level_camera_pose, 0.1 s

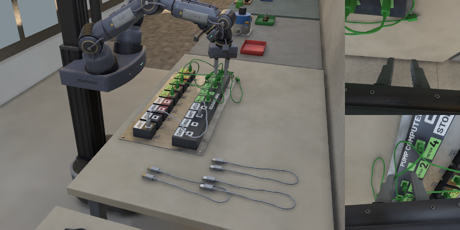R 201 587 1368, -1 99 11, -100 -1 -5, 30. L 270 584 1630, 68 69 -24, 34 0 94, 30. Base. Camera 754, 0 50 86, 100 0 0
R550647592499599511400499495030 L568646658568569476534500594030 B500500500

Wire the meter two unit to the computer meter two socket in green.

R551647593499599510400499495030 B507542499
